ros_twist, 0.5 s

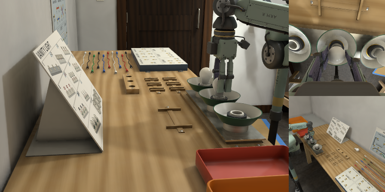R 536 122 964, 0 0 -100, -4 -100 0, 50. Base. Camera 1029 1040 1253, -24 -92 -31, -97 25 1

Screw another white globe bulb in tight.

twist: {linear: {x: 0.000, y: 0.000, z: -0.001}, angular: {x: 0.00, y: 0.01, z: 2.24}}
gripper: {position: 0.057}
cmd_vel: {linear: {x: 0.000, y: 0.000}, angular: {z: 0.000}}
